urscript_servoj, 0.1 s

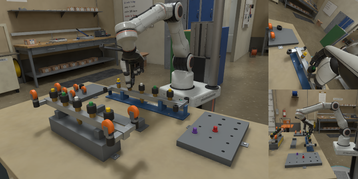R joints -15 23 84 -67 132 101, 543 43 105, 0 1 -100, -69 -72 0, 36, tips 21 38 177, 34 95 178, 8 96 178, -14 57 93, -30 55 84. Torso joints 404. Base. Camera 1085 815 402, -56 -76 -33, -79 61 -5
servoj([-0.2627, 0.4091, 1.4655, -1.1636, 2.3066, 1.7603])
rq_move(188)
set_thumb([0.021, 0.038, 0.177])
set_index([0.034, 0.095, 0.178])
set_middle([0.008, 0.096, 0.178])
set_ring([-0.014, 0.057, 0.093])
set_little([-0.030, 0.055, 0.084])
set_torso([0.404])
set_base([0.000, 0.000, 0.0000])

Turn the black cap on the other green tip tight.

servoj([-0.3380, 0.2804, 1.6474, -1.1688, 2.0101, 1.6283])
set_thumb([0.022, 0.038, 0.177])
set_little([-0.030, 0.056, 0.084])
set_base([0.000, 0.000, 0.0001])
